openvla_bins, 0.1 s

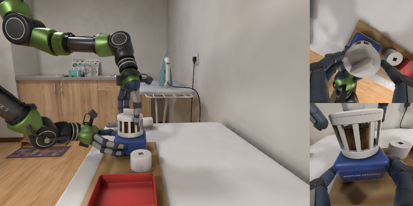R -113 133 624, 95 27 13, 8 18 -98, 99, tips 0 -58 145, 12 58 147, -12 58 147. L -83 41 610, -2 97 23, 48 21 -85, 88, tips 0 53 145, 12 -52 147, -12 -52 147. Base. Camera 1028, 0 -98 -19

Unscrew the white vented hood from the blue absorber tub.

128 128 128 128 128 128 170 128 128 128 128 128 128 128 128 128 128 128 128 128 167 135 180 128 128 128 128 128 128 128 128 128 128 128 128
